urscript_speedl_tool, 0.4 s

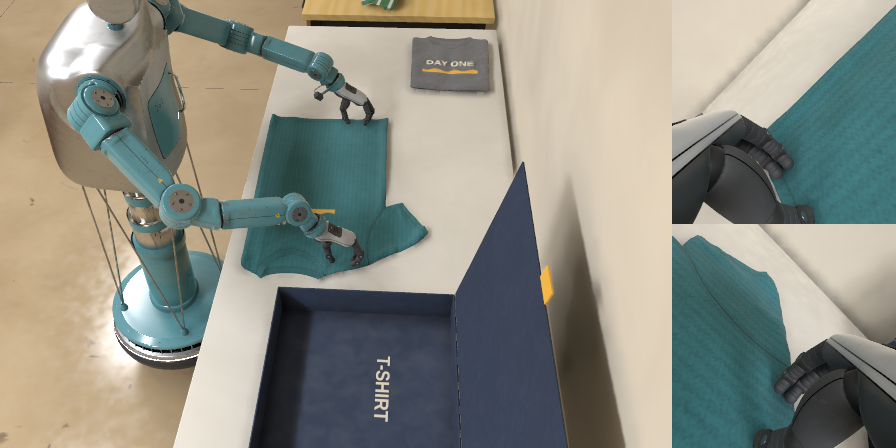R -28 1417 1280, 3 100 0, 100 -3 -8, 40, tips 15 19 124, 21 74 126, 4 74 125. L 21 1417 1883, 3 100 0, -100 3 9, 40, tips 15 -20 124, 21 -75 125, 4 -75 125. Base. Camera 1434, -2 71 71, 100 3 0

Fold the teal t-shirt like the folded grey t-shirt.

speedl(in_tool([0.000, 0.000, 0.000, 0.00, 0.00, 0.00]), a=5) # right
rq_move(176) # right
set_thumb([0.000, 0.013, 0.000]) # right
set_index([0.000, -0.015, 0.000]) # right
set_middle([0.000, -0.012, 0.000]) # right
speedl(in_tool([-0.001, 0.001, 0.001, 0.00, 0.00, 0.00]), a=5) # left
rq_move(170) # left
set_thumb([0.000, -0.010, 0.000]) # left
set_index([0.000, 0.010, 0.000]) # left
set_middle([0.000, 0.013, 0.000]) # left
set_base([0.000, 0.000, 0.000])
